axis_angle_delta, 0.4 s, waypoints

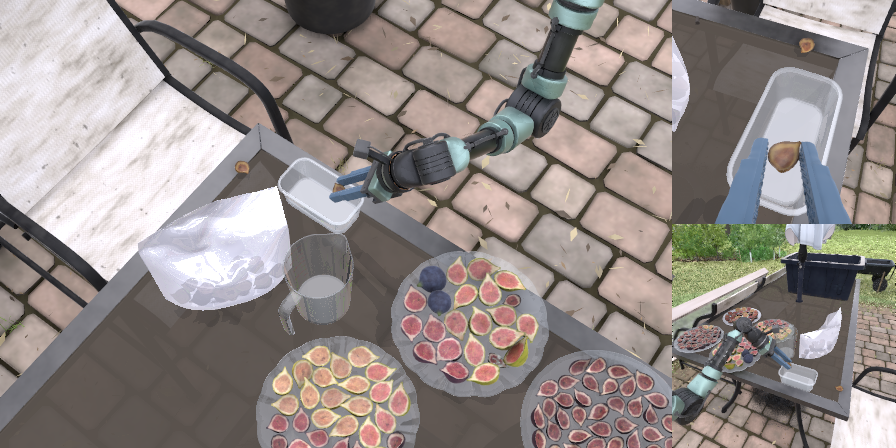R 525 -185 103, 19 -66 -72, -96 -27 -1, 26. Camera 1123 333 1442, -35 -32 -88, -60 80 -5

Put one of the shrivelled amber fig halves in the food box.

position: 0.5 -4.9 -1.4; rotation: 0.10 0.05 -0.99 14.6; gripper: 2.4
